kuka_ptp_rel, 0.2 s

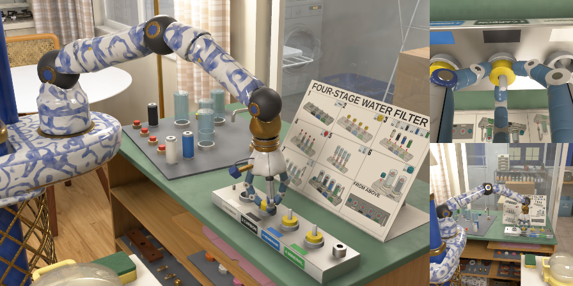R joints 51 65 -28 58 34 63 -138, 357 -546 61, 9 1 -100, 52 85 6, 28, tips 0 -22 146, 20 12 146, -19 10 146. Torso joints 535. Base. Camera -335 -1366 659, 51 77 -38, 83 -55 -1

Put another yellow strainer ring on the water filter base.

GRIP(30.8)
SET_thumb({thumb_x 0.0, thumb_y -2.1, thumb_z 0.4})
SET_index({index_x 2.5, index_y 0.3, index_z 0.1})
SET_middle({middle_x -0.4, middle_y 1.0, middle_z 0.1})
